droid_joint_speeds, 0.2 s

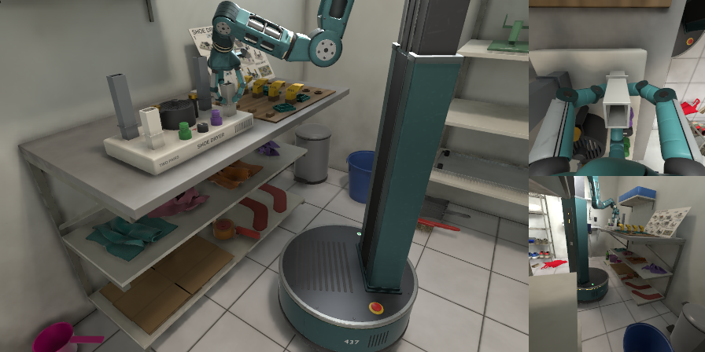R joints -7 6 108 -39 -96 -123, 430 -28 906, -1 -4 -100, -49 87 -3, 24, tips 0 -20 150, 19 11 150, -16 9 149. Torso joints 761. Base. Camera 205 947 1199, 10 -86 -50, -99 -10 -2

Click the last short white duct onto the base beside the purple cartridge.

[-0.01, 0.01, 0.18, -0.02, -0.14, -0.11, 0.94, 0.000, 0.000, 0.000, 0.000, 0.000, 0.000, 0.000, 0.000, 0.000, 0.000, 0.000, 0.000, 0.00]
